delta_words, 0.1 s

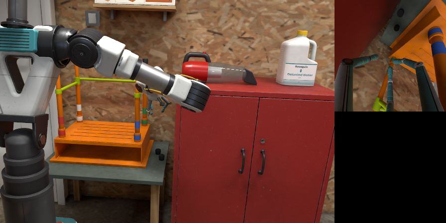R -62 428 1489, -5 75 66, -100 -2 -5, 39, tips 0 -47 200, 13 8 200, -14 8 200. Base. Camera 1154, 1 28 96, 100 -3 0

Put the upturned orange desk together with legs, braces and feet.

R right 11 down 72 near 21 tipaway 1 cw 4 tipright 1 close 1t500500500i499499500m499500500 B500500500
